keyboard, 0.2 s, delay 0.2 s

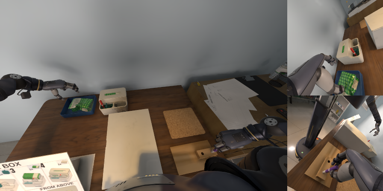R 400 548 121, 0 100 0, -99 0 -17, 15, tips 15 32 125, 23 63 126, 6 63 125, -10 40 66, -21 39 60. L -475 461 412, 14 98 12, -76 18 -63, 76, tips 15 -1 124, 23 -92 126, 6 -92 125, -10 -40 66, -22 -39 59. Base. Head -11 49. Camera 680, 0 75 66, 100 0 0

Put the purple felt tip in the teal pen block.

R> x15 thumb 0 -2 -1 index 0 -5 -1 middle 0 1 -1
